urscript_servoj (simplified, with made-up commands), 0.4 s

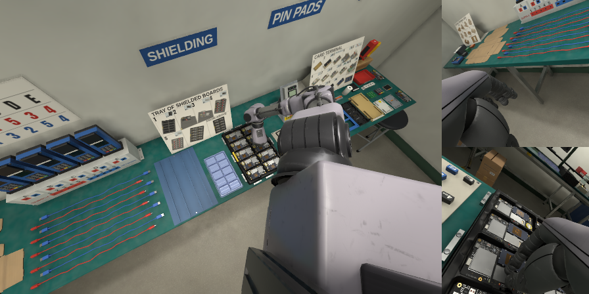R joints -40 54 84 89 -74 -143, 50 -523 19, -1 0 -100, -50 87 1, 0, tips 14 40 125, 21 53 126, 5 44 65, -12 42 57, -28 40 52. L joints -43 42 134 9 -52 37, 299 357 193, 0 0 -100, -100 0 0, 96, tips 15 12 123, 26 -105 124, 5 -106 125, -16 -106 122, -40 -102 103. Torso joints 614. Base. Head -76 66. Camera 175 -59 900, 10 -40 -91, -97 -24 0
right: servoj([-0.6942, 0.9450, 1.4602, 1.5570, -1.2904, -2.4893])
right: rq_move(255)
right: set_thumb([0.014, 0.040, 0.125])
right: set_index([0.021, 0.053, 0.126])
right: set_middle([0.005, 0.044, 0.065])
right: set_ring([-0.012, 0.042, 0.057])
right: set_little([-0.028, 0.040, 0.052])
left: servoj([-0.7455, 0.7405, 2.3427, 0.1531, -0.9109, 0.6394])
left: rq_move(0)
left: set_thumb([0.015, 0.012, 0.123])
left: set_index([0.026, -0.105, 0.124])
left: set_middle([0.005, -0.106, 0.125])
left: set_ring([-0.016, -0.106, 0.122])
left: set_little([-0.040, -0.102, 0.103])
set_torso([0.614])
set_base([0.000, 0.000, 0.0000])
set_head([-1.3261, 1.1485])

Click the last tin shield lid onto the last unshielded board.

right: servoj([-0.7393, 0.9951, 1.4977, 1.6078, -1.2487, -2.4793])
right: rq_move(245)
right: set_thumb([0.015, 0.033, 0.124])
right: set_index([0.021, 0.060, 0.125])
right: set_middle([0.005, 0.044, 0.073])
right: set_ring([-0.012, 0.041, 0.064])
right: set_little([-0.027, 0.037, 0.058])
left: servoj([-0.7461, 0.7430, 2.3474, 0.1530, -0.9146, 0.6425])
set_torso([0.613])
set_head([-1.3250, 1.1484])
